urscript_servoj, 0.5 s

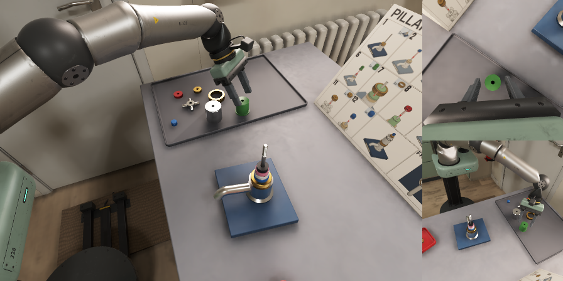R joints -14 69 30 46 -57 71 -85, 748 223 69, 28 -33 -90, -77 -64 0, 55. Torso joints 481. Base. Camera 527 -292 530, 13 63 -76, 95 -31 -9
servoj([-0.2413, 1.2045, 0.5230, 0.7990, -0.9959, 1.2398, -1.4758])
rq_move(127)
set_torso([0.481])
set_base([0.000, 0.000, 0.0000])

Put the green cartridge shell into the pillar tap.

servoj([-0.2454, 1.2400, 0.5072, 0.8017, -1.0031, 1.2027, -1.4563])
